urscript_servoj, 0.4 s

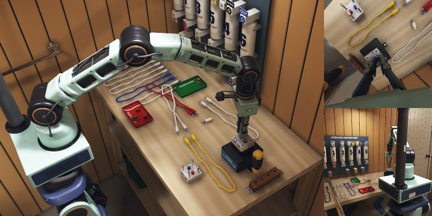R joints 27 54 -1 64 1 63 -6, 596 -288 994, 0 1 -100, 38 93 1, 13. Torso joints 444. Base. Camera -32 -977 2037, 31 64 -70, 86 -50 -9
servoj([0.4637, 0.9382, -0.0183, 1.1092, 0.0220, 1.1014, -0.0962])
rq_move(231)
set_torso([0.444])
set_base([0.000, 0.000, 0.0000])

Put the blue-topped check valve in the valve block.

servoj([0.4603, 0.9402, -0.0206, 1.1245, 0.0198, 1.0755, -0.0934])
rq_move(255)
